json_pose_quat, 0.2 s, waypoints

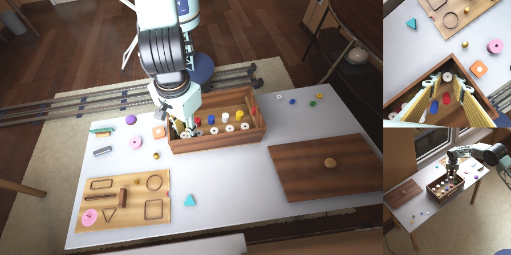R 1010 -62 798, 0 0 -100, -72 -69 0, 39. Camera 1353 -27 1363, -54 -2 -84, 13 99 -10
{"arm": {"position": [1.010, -0.062, 0.798], "rotation": [0.000, 0.920, -0.393, 0.000], "gripper": 0.039}}

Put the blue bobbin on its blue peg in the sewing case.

{"arm": {"position": [1.010, -0.062, 0.799], "rotation": [0.001, 0.920, -0.393, 0.001], "gripper": 0.034}}
